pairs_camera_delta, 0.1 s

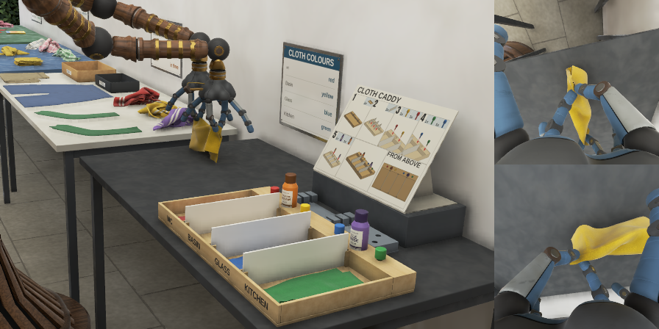R -111 -133 2415, -3 96 29, 47 -24 85, 1, tips 0 -4 176, 141 0 160, -1 16 178, -139 0 161. L -188 -186 2582, -4 96 29, 47 -24 85, 0, tips 0 8 177, 140 0 161, 1 -11 177, -139 0 161. Base. Camera 1521, 3 -96 -29

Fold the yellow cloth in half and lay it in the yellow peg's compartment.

R: position x=+0 y=+0 z=+0 grip=-1 thumb thumb_x=+0 thumb_y=+8 thumb_z=-5 index index_x=+0 index_y=+0 index_z=+0 middle middle_x=+1 middle_y=-10 middle_z=-5 ring ring_x=-1 ring_y=+0 ring_z=-1 | L: position x=+0 y=+0 z=+0 grip=+13 thumb thumb_x=+0 thumb_y=+10 thumb_z=+0 index index_x=+1 index_y=+0 index_z=-1 middle middle_x=-1 middle_y=-7 middle_z=+1 ring ring_x=-1 ring_y=+0 ring_z=-1 | base forward=+0 left=+0 turn_left=+0.0
